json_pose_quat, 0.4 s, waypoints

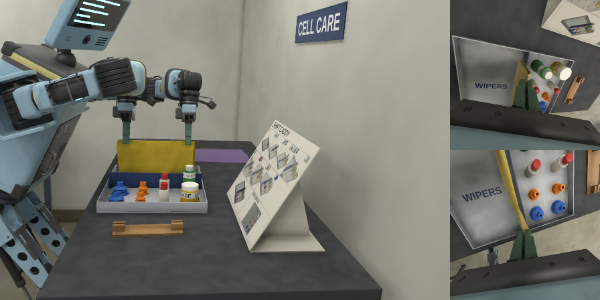R 339 -123 167, 1 -26 -97, 5 -96 26, 2. L 548 -109 168, 1 -26 -97, 5 -96 26, 2. Base. Camera 571 -1493 462, 7 97 -22, 100 -6 5
{"right": {"position": [0.339, -0.123, 0.167], "rotation": [0.131, 0.991, 0.027, 0.003], "gripper": 0.002}, "left": {"position": [0.548, -0.109, 0.168], "rotation": [0.131, 0.991, 0.023, 0.003], "gripper": 0.002}, "base": [0.000, 0.000, 0.000]}

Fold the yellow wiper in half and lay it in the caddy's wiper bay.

{"right": {"position": [0.339, -0.123, 0.165], "rotation": [0.130, 0.991, 0.035, 0.005], "gripper": 0.004}, "left": {"position": [0.548, -0.109, 0.166], "rotation": [0.129, 0.991, 0.029, 0.006], "gripper": 0.003}, "base": [0.000, 0.000, 0.001]}
